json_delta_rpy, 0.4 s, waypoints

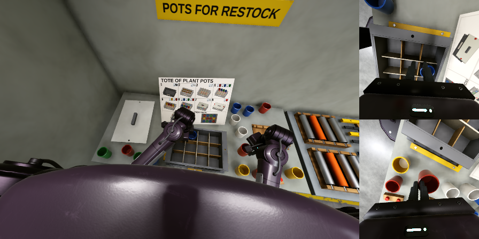R 339 -316 128, 0 0 -100, 87 50 0, 5. L 385 22 119, 3 1 -100, 100 6 3, 18. Base. Camera 120 6 753, 50 7 -86, 13 -99 0

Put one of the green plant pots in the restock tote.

{"right": {"position": {"x": 25.7, "y": 133.0, "z": 23.5}, "rotation": {"roll": 0.4, "pitch": -0.2, "yaw": 0.0}, "grip": 0.00}, "left": {"position": {"x": -48.7, "y": 145.0, "z": 3.9}, "rotation": {"roll": -0.4, "pitch": 1.4, "yaw": 21.1}}}
